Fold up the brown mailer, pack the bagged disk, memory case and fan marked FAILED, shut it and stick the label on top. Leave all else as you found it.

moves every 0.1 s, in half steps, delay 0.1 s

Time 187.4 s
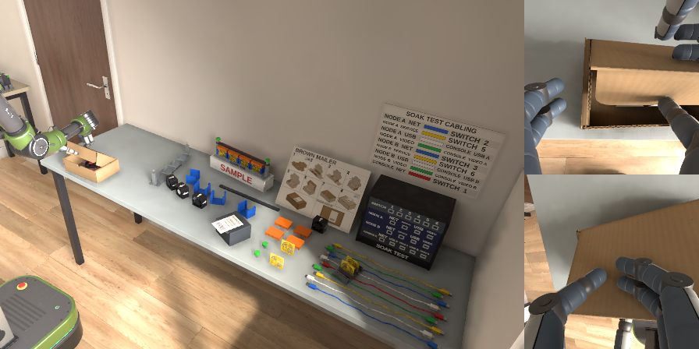C533 R290747690484592536579534448010t500486646i512513646m488513647e290691578 L269757684545569556583490445100t500559645i512442647m488443646e182697594

Rm500501500
L500502500t500497501
R499502497503500499500 L499508497500500500500
R495510490505500497500 L495518494
R491518482510500495500 L495530490503500499500t500497501
R488524477515500492500 L492536487504498499500
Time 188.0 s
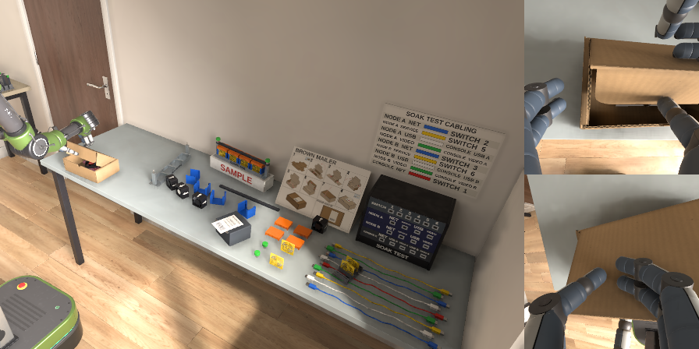C533 R290748689485592537579534449010t500486646i512513646m488513646e289692576 L269759683546569556583490445099t500559646i512442647m488443646e182697594

R488528477518500491500 L492540485
R490526480517500493500 L492536485504498499500
R491526482514500494500m500502501 L492532485505498497500t500497500
R492524485512500495500 L492528487
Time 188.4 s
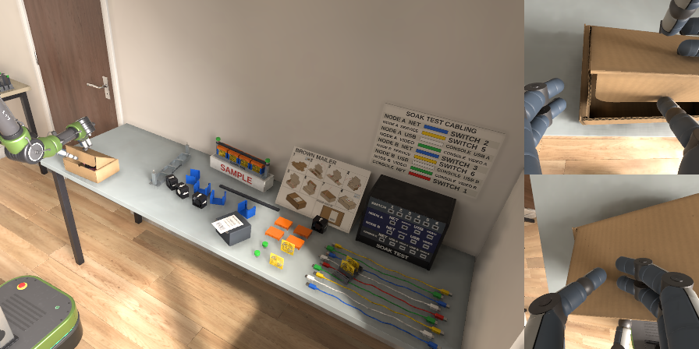C533 R289751686489589544580534451010t500486646i512513646m488512646e288694571 L268764682546568557583490445099t500559646i512442647m488443646e181697593

R494522486508500494500 L493524487
R495516490506500495500m500503501
hold
R497506495m500504501 Lt500499500
